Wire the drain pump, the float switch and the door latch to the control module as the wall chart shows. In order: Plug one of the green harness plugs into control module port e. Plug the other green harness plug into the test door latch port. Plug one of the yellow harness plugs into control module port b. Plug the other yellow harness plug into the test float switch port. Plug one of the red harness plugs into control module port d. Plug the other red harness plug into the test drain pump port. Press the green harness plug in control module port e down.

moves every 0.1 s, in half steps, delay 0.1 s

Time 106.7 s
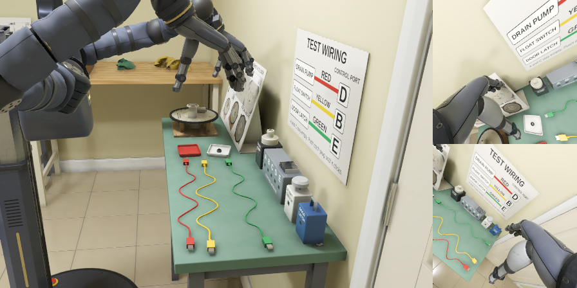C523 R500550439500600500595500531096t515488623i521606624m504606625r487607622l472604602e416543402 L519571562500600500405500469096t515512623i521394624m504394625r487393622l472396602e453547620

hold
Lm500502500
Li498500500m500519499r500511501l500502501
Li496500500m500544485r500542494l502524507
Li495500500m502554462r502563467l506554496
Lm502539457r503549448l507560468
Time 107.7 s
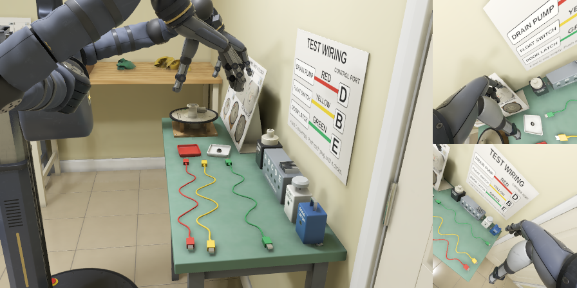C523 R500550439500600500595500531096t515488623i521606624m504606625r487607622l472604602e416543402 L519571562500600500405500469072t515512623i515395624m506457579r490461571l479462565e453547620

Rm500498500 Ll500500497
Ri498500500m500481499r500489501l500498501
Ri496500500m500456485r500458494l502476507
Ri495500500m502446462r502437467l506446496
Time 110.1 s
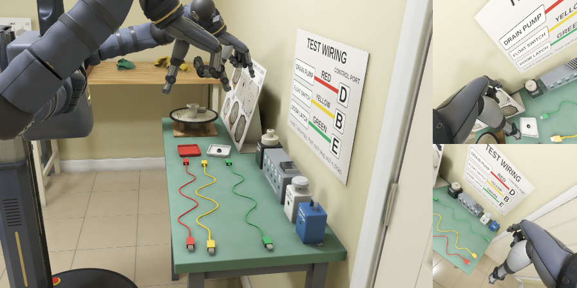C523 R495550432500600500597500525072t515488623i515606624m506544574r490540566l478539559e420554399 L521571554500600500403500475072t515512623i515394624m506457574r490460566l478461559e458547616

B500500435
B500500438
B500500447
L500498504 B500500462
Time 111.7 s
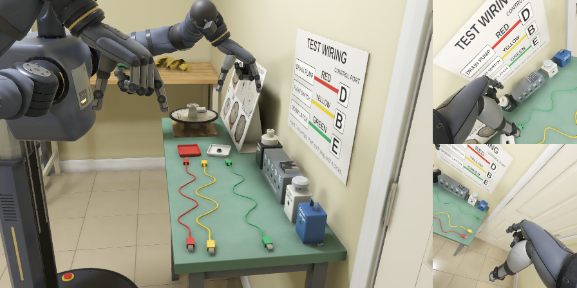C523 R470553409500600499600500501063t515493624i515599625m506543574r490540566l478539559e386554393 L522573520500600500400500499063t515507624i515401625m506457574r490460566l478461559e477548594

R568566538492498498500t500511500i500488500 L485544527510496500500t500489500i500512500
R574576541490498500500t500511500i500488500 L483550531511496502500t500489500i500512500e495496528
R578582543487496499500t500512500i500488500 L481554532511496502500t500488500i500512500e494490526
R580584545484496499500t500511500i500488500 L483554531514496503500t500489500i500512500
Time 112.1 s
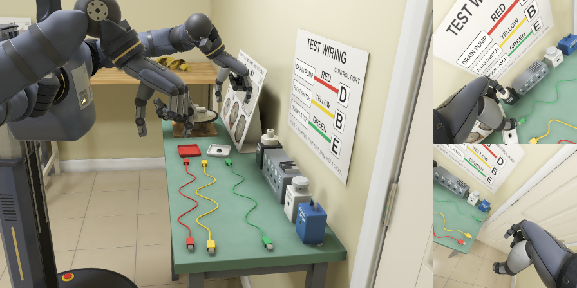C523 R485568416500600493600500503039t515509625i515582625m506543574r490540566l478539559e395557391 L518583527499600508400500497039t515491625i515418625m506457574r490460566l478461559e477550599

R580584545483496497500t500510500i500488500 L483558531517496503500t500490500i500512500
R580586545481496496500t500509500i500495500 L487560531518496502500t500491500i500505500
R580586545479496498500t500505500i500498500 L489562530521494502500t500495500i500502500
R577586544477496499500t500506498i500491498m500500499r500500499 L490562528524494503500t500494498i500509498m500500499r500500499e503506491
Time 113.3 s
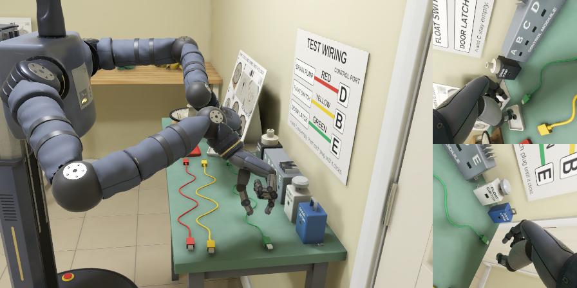C523 R533622440507585448599500514014t515526624i516567625m506543574r490540566l479539559e443593410 L516623545491585552401499483014t515474624i516433625m506457574r490460566l479461559e479559593

R525540505 L516536506
R513522501 L509520503
R504506499
hold
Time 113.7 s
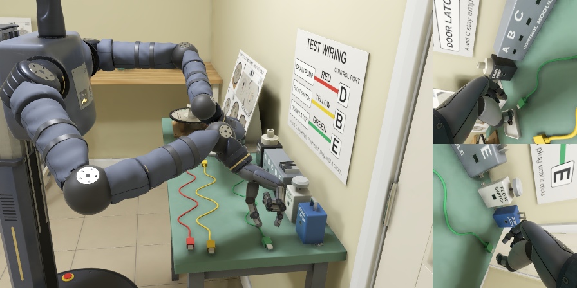C523 R537629441508584446599500514015t515525624i515568626m506543574r490540566l479539559e446597415 L519629546490584553402500482015t515475624i515432626m506457574r490460566l479461559e479564591

hold
hold
hold
R499518498500496500500 L500518500500496500500
R498536497500494500500 L501534497500492500500
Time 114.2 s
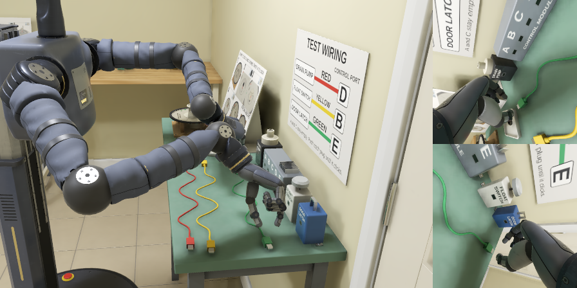C523 R537629441508584446599500514015t515525624i515568626m506543574r490540566l479539559e446597415 L519629546490584553402500483015t515475624i515432626m506457574r490460566l479461559e479564591

R498544497498494501500 L499542496
R501538497 L501538497500498500500e499516488
R500530500 L501530502
R498522501 L498522501
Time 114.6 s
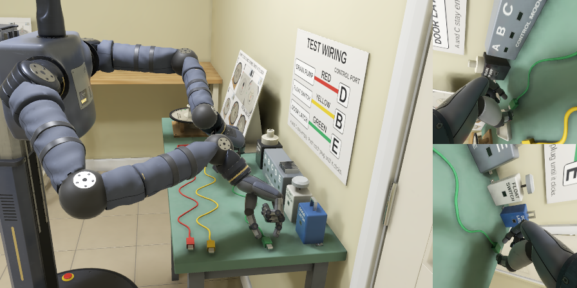C523 R537637440509584446598501518015t515525624i515568626m506543574r490540566l479539559e444599415 L519637545488584553402500479015t515475624i515432626m506457574r490460566l479461559e479569588

L497512499
R500504500 L500504500
hold
hold
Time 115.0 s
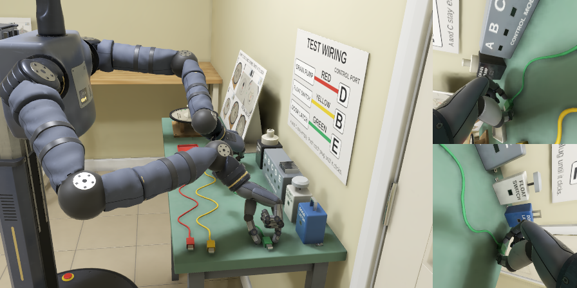C523 R537640440510584446598500518015t515525624i515568626m506543574r490540566l479539559e443600415 L519640546488584553402500479015t515475624i515432626m506457574r490460566l479461559e479570588

Rt500504500i500495500 Lt500496500i500505500
hold
Rt500504500i500494500 Lt500496500i500506500
Rt500504500i501494500 Lt500496500i501506500
Ri501494500 Li501506500
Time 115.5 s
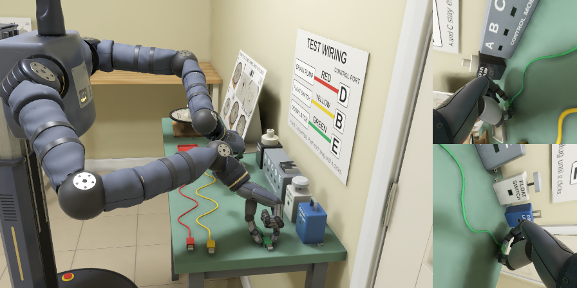C523 R537640440510584446598500518009t515529624i515563626m506543574r490540566l479539559e443600415 L519640546488584553402500479009t515471624i515437626m506457574r490460566l479461559e479570588

Rt500499500i500498499 Lt500501500i500502499
Rt500504499i501493498m500500499r500500499 Lt500495499i501507498m500500499r500500499
Rt501511497i502489496m500500497r500500497l500500498 Lt501489497i502511496m500500497r500500497l500500498
R500496500t501513496i502489496 L499496498t501485495i502513495l501500497
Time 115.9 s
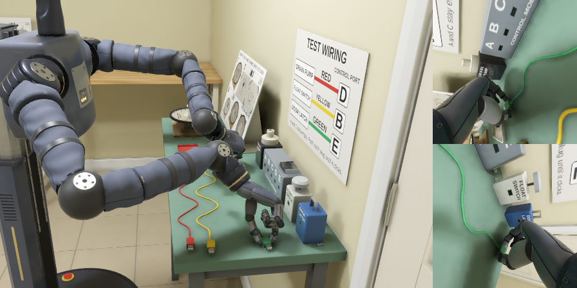C523 R537640440510584446598500518007t515529624i516559625m506543574r490540566l479539559e443600415 L519640546488584553402500479007t515471624i516441626m506457574r490460566l479461559e479570588

R498482501500498500500t501508498i501494498m500500497r500500497l501500497 L499478491500502500500m500500497r500500497
R498466501500492500500t500506499i500496499m500500497r500500497 L502456479500508500500t501485496i502514496m500500497r500500497l501499497
R497460502502478499500m500500497r500500497l501500497 L505446458500524500500m500500497r500500497
R494460502502464499500m500500497r500500497 L507448437500538500500i502514495m500500497r500500497l500500498
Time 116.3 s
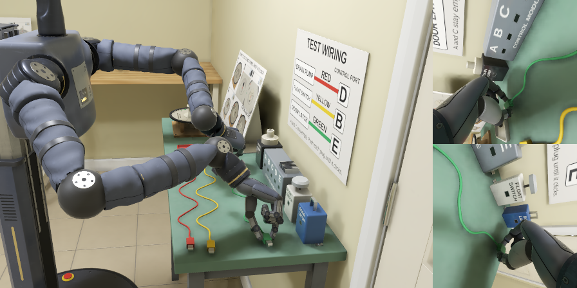C523 R537637441511584446598501521006t515530624i516559626m506544570r490540562l480539556e443599414 L519635544490584553402500481005t515469624i516441625m506456570r490460562l479461556e479568587

R494466502500458500500t501506498i501493498m500500497l500501498 L508458424500544500500i502515494m500500497r500500497l500500498
R497474502500456500500m500500497r499501498 L511466422500546500500e498470470
R499482503500456500500t501508498i501492497m500500497l500501499 L514474422499548498500t502486496m500500497r500499498l500499498e498482477
R499486503500456500500t501509498i501491497r500501498l500501499 L513482423499548498500e499510481
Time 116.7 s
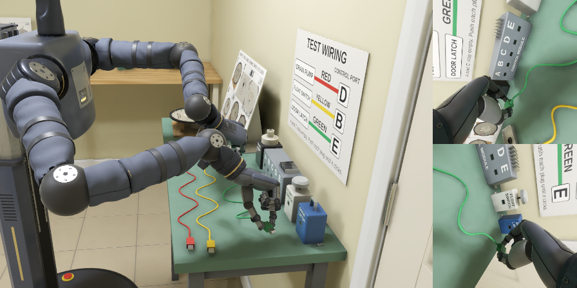C523 R537629441526584452588500548006t515531624i516559626m506544566r490540559l479540554e438593408 L522626528506584554401499512005t515469624i516441626m506456567r490460559l479461553e479561582

R499490503503456501500t502511497i502490496m500501498r500501498l500501499 L513488428500548500500m500500497l500499499e500532490
R499492503501456502500t502512496i502488496m500501498l500501499 L514492429500548500500i502514495m500499498r499499499l500499499e499542498
R503492501500456500500t502514496i502487496r500501499l500501499e489476488 L516492435499546498500e496544498
R504496502500454500500r500501499l500501499 L515498441497546499500e497548499
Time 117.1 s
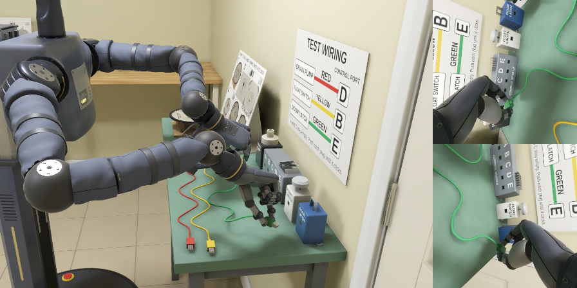C523 R537627442540584463568501573006t516531624i516559625m506545564r490541557l479541552e434589403 L526623512525584549411499546006t516469624i516441625m507456564r490459557l478459552e479566578

R504498499500456500500t501513496 L516502445497548499500r500498499l500499500e496546505
R506502501501456502500i502487495r499501499 L516506450499548498500e496538505
R508502502503456501500 L518508456499546498500
R511504502502454499500 L519510460500546500500
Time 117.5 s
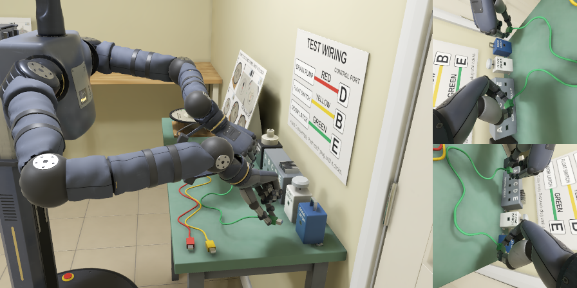C523 R538627443549584477541501591006t516531624i516559626m507545563r490542556l478542551e434586403 L529623499540584537432500574006t516469624i516441626m507455563r490457556l478458551e478575578

R511508502500454500500 L521512466498548501500
R514506503500454500500 L521516474498548501500
R518508502500456500500 L522520482498546501500
R521512502500458500500t501509498i502491497 L525524487498544501500
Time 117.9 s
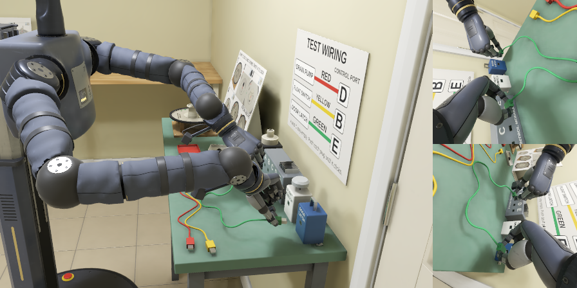C523 R541628444554584496508500600006t516531624i516559625m507545563r490543556l478542551e439589407 L534625491550584521462499592006t516469624i516441626m507455563r490457556l478458551e478576579

R524512503500470500500t501505499i501495499 L527526493497532499500
R524512503499484498500m500500501r500500501 L526524499499518498500
R514508503l501499501 L513514501
Rt500505499m500500502 L503504501
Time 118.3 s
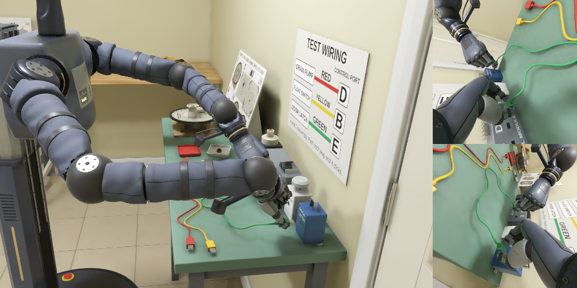C523 R546631445554584508486499599006t516531624i516560626m507545563r490543556l478542551e449591415 L540630488554584509484500599006t516469624i516441626m507455563r490457556l478458551e477579579

R500500500498500501500
hold
R500500500
R500500500t500506498i501493497 L501502502t502483494i503516494
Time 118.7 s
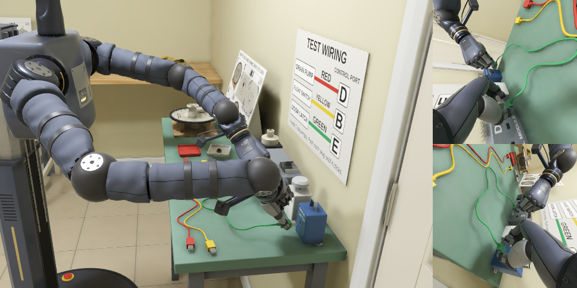C523 R547631445554584508485500599007t516531624i516560626m507545565r490542557l479541552e450590416 L540631488554584508485500599006t516469624i516441626m507455563r490457556l478458551e477579579

R504500502t500507498i501492497m500500499 L506502498498498501500t502482494i503517494
R511500505501498502500t500509498i501491498 L511500498497496502500t502481494i503517493
R513500505r500500499l500501499 L511500498t502482494i503518493
R512500504m500500499 L513500501
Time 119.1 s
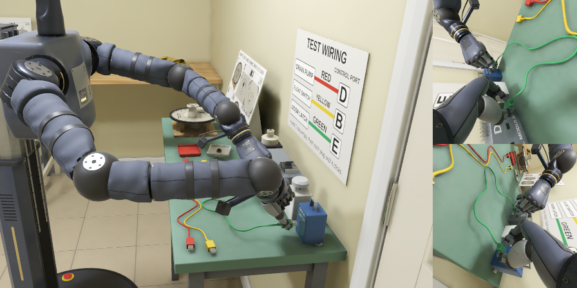C523 R548631445553584509485500599006t516531624i516559626m507545564r490542557l479541552e452590417 L541631488553584508484501599005t516468624i516441626m507455563r490457556l478458551e477580578

R510500500t500508498i501491497 L511500502
R508500502 L508498502
R509500503 L509500503
R511500502499498498500 L511500505503502501500
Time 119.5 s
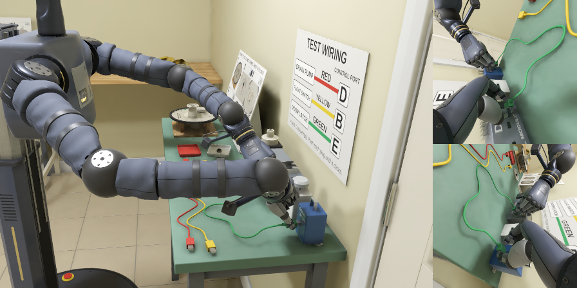C523 R550631446553585509484499599006t516531624i516559626m507545563r490542556l478542551e454590419 L544631488553584508483501599005t516468624i516441626m507455563r490457556l478458551e477580577

R510500500t500509498i502490497r500501499 L511502505
Rt500511497i502488496
Rt500513496i502487495
Rt500515495i502485494m500500499
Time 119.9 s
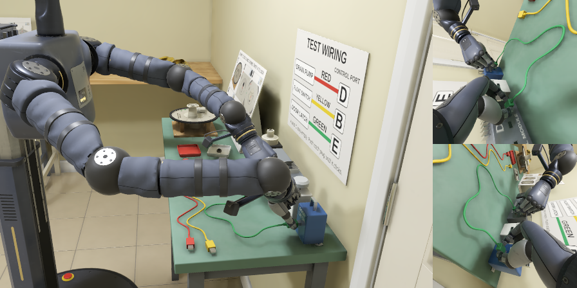C523 R551631446553584509483500599006t516531624i516559626m507545563r490543556l478542551e455590421 L544631488553585508484500599005t517469624i516441626m507455563r490457556l478458551e477580576

Rt500520493i503480492 Lt501478492i503521491
R508502502t501529488i505471486 L509502506500500500500t502471488i505528486
R511502502499498498500i506471486 L513504508500502500500i506529486
R516502501497496499500t502529487i506470485 L518506512503504501500t502470487i506530485
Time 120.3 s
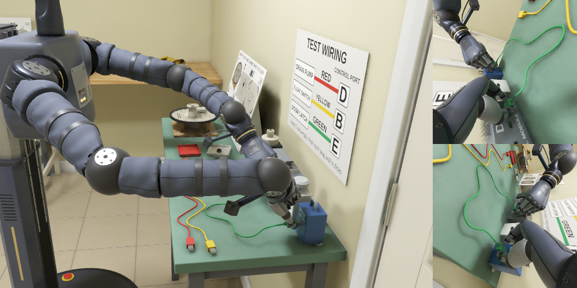C523 R551631446553584509483500599005t517532624i516559625m507545563r490543556l478542551e456590421 L545631488553585508485500599005t517468624i516442625m507455563r490457556l478458551e477580576

R517504500496494501500 L523506516504504499500
R522504500496494498500 L524506517504504499500
R523506501496494498500 L528510519506504501500e499492496
R524508500 L531512520506504501500
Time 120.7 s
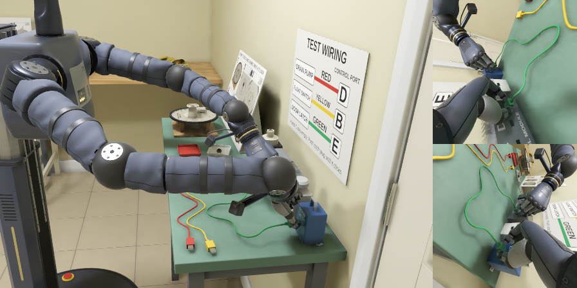C523 R552631446553584510479502598004t518533623i516559625m507545562r490543556l478542551e459588424 L546631489553584507488499599004t517467624i516441626m507455563r490457556l478458551e477580575

R524508500497498499500t499527488 L534512520504502499500
R524508503497498499500 L533514523
R521506502 L528512522
R522508504497500499500 L528514519503498501500
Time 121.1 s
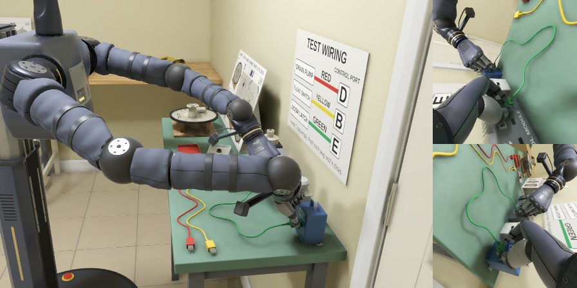C523 R554631446553584510476504597004t518534623i516560626m507545562r490543556l478542551e462587427 L547631489553585507492497600004t519466623i516440626m507455563r490457556l478458551e477579574

R522508504497500499500t501527489 L528514519504500499500
R523508506 L529514521
R522508504 L528512519503496501500
R511506502504510499500 L515508511497488499500
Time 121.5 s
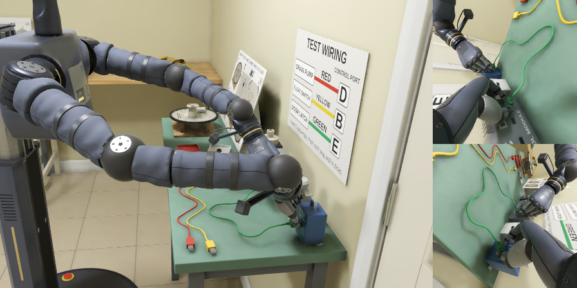C523 R554631446553585509475505597004t520534623i516559626m507545562r490543556l478542551e463586428 L547631490553585507493497600003t519466623i516440626m507455563r490457556l478458551e477579573

R498504501510518500500 L501504502492482498500
R493502500510514500500 L494502495493484497500
R491500501 L491500494
R492498503 L492498496
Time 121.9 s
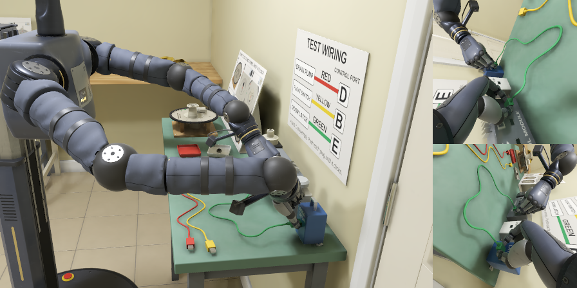C523 R553631446553584509483500598004t517532624i516559625m507545562r490543556l478542551e458589423 L547631489553584508484501599004t516467623i516440626m507455563r490457556l478458551e477578576

R496498501500502500500t503529487 L495498496t504471488
R504502499498500501500 L504502502501502502500
R512502499497496499500t504530487i506471486 L513504508501506502500
Rt503526490i505473488 L514504510t505470487
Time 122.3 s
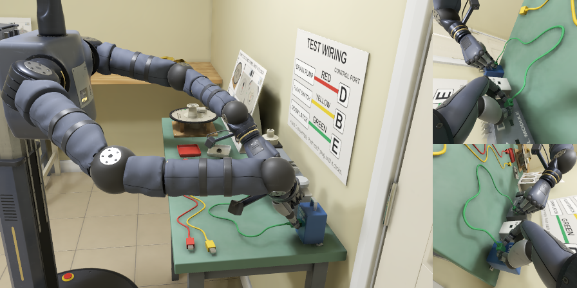C523 R553631446553584509483500599004t517532624i516559625m507545562r490543556l478542551e458589423 L547631489553585508484500599004t516467624i516441626m507455563r490457556l478458551e477578575

R509504499t503528488i506471486
R509504499500500500500t503529488i506469485 L510506508
R508504502 L510506508502498499500
L510506508
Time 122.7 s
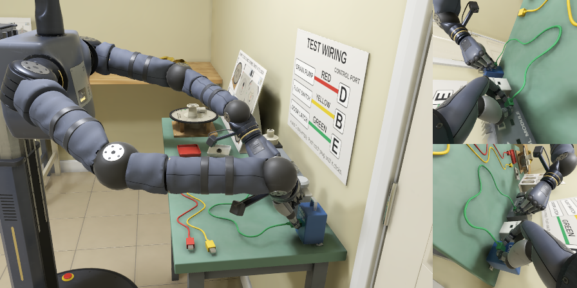C523 R554631446553584509481501598004t518533624i516559626m507545562r490543556l478542551e459589424 L547631489553585507486500599004t517467624i516441626m507455563r490457556l478458551e477579575

R507504500
Rt502522492i504476490 Lt503477491i504524490
R504504499t500508498i501492498 L506504505500498500500t501492498i501508498
R502502499501504502500t500499500i500501500 L504504502500496500500t500501500i500499500
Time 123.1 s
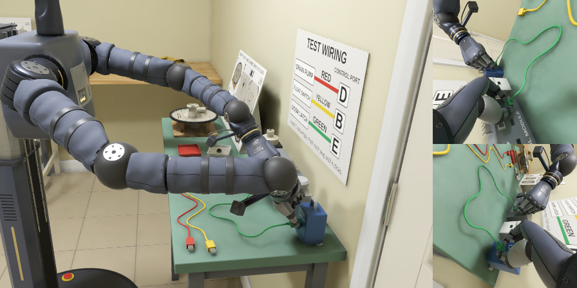C523 R554631446553584509481501598004t518533624i516560626m507545562r490543556l478542551e459588424 L547631489553584507486500599004t517467624i516440626m507455563r490457556l478458551e477579575

R500502500503504501500t500498500i500502500 L500502500498494501500t500502500i500498500
R497502499503504501500t500497500i499503500 L497502499t500503500i500497500
Rt500497500i499504500 Lt500504500i499497500
R496498501500502500500t498494500i499506499m500499505r500498504l501498502 L496498501499498498500t499506500i499494499m500502503r500502503l501502503
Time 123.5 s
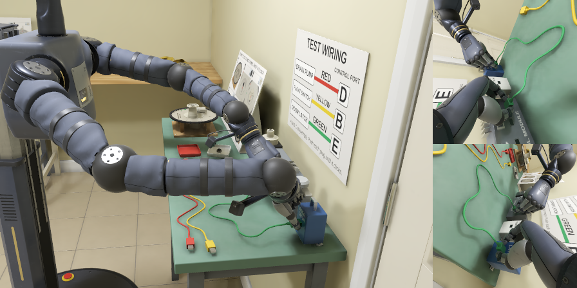C523 R553631446553584509484499599009t518529624i516563626m507545562r490543556l478542551e458589423 L547631489552585508483501599009t517470624i516437626m507455563r490457556l478458551e477578576

R483490500500508500500t498497500m500499504r500499503l500499503e475500471 L483484500499492498500t499504500m500503505r500503504l500501503
R471484496500516500500m500499507r500498506l501498506e452500451 L471474500500486500500t499502500i500497499m500501507r500502506l500502505e505476514
R462484495500530500500t499500500m500500504r500500504l500499504 L465472505501474502500t499500500m500500504l500501503
R463486496500542500500t499500500r500500504l500500502 L464474511503464501500i500501500m500500503
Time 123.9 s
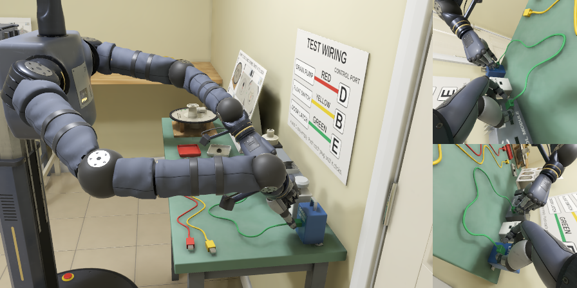C523 R549629445553585504493500600015t516526624i515568625m507543569r490541561l479540556e452589417 L543628490552585512476501597015t516475624i515432625m507458569r490460562l478460556e478576578

R463490499500546500500m500500502r500500502l500500502 L463480521502458499500m500500502r500500502l501500502
R463490499500546500500r500500502l501499502 L466484528500458500500m500500502r500500502
R462492497500546500500m499500502r500500502l501499502 L465488534500458500500m500500502r500500502
R461492496500546500500m499500502 L461488539500458500500r500500502l500500502
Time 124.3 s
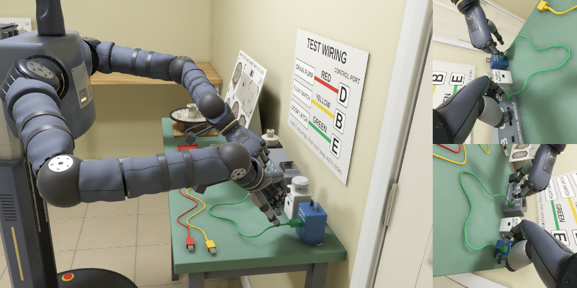C523 R541627444552584485527500596015t515526624i515568625m507543571r490541564l479539558e439588406 L535624495546585527448501585015t516474624i515432625m507458572r490460564l479460558e478573579

R458492495502548499500m500500502r500499501l500500501 L459490543500458500500m500499502
R458496495502548499500i500499500m500500502 L457494547501458502500
R457496494500546500500 L456496552503458501500e501492509
R455496492498546501500 L455498558503458501500
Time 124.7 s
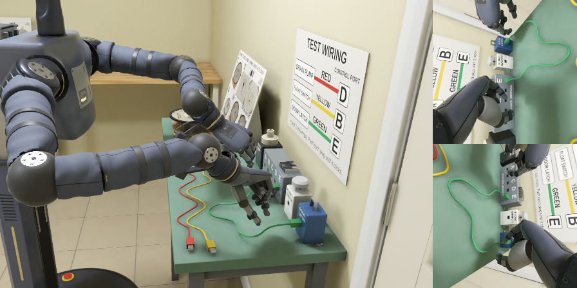C523 R532626442544584469558500582015t515526624i515568625m506543573r490540566l479539560e429584400 L525622505536585540425501566015t516474624i515432625m507457574r490460566l478461560e478573581

R455498492500548500500 L454500561501458502500
R455498492500548500500 L452504565502458503500
R453500491500548500500 L451506570502458503500
R452502490500548500500 L450508571502458503500
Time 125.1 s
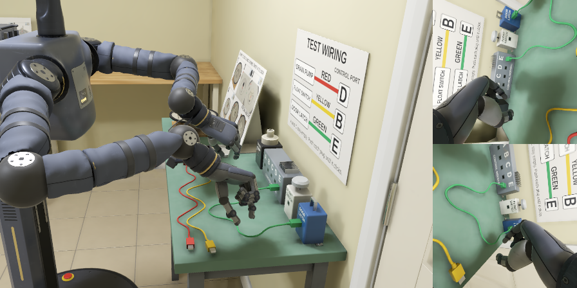C523 R522625440531584456582500557015t515526624i515568625m506543574r490540566l479539560e425583398 L515622519522584549408501540015t516474624i515432625m507457574r490460566l478461560e479574585

R453504489500548500500 L451512573502458503500e500496524
R453506489498548501500 L452514572503460501500e502474520
R457508491498544501500 L457516568503462501500e503466518
R464510493498538501500 L462520558502466503500e502470513
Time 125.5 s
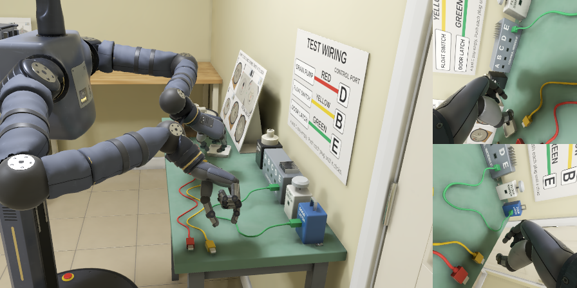C523 R511626437514584448597500526015t515526624i515568625m506543574r490540566l479539560e424585398 L504624534507584553401501511015t516474624i515432625m507457574r490460566l478461560e479573590

R474512494500528500500 L472524544502474503500e501476509
R483514497500516500500 L482524530502484503500e501482504
R491510497499508503500 L489516515e501488504
R497504499
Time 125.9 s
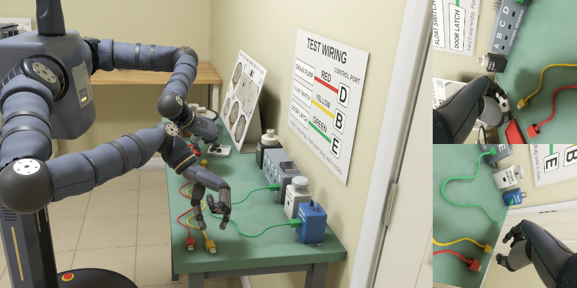C523 R505629436505584446600499508015t515526624i515568625m506543574r490540566l479539560e425587399 L499629543497584554400500495015t516474624i515432625m507457574r490460566l478461560e479568593

hold
L500500500500500500500
R500502500500496500500 L500502500
R496514501500482500500 L501514497500504500500e501494497
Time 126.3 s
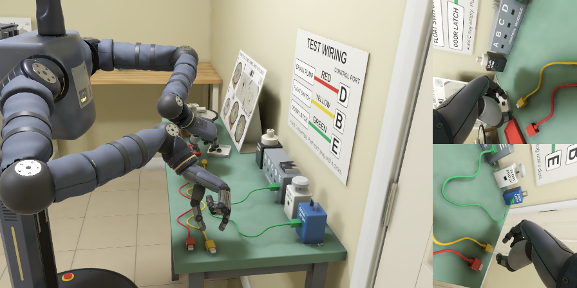C523 R505629435504584446600500508015t515526624i515568625m506543574r490540566l479539560e425588399 L498629543497584554400500495015t516474624i515432625m507457574r490460566l478461560e479567593

R492528498500470500500 L501526497500506500500e502482492
R492538498500470500500 L499534496500506500500e500496490
R494542499500478500500 L499538498500504500500e500514493
R499536498502488499500 L500536500
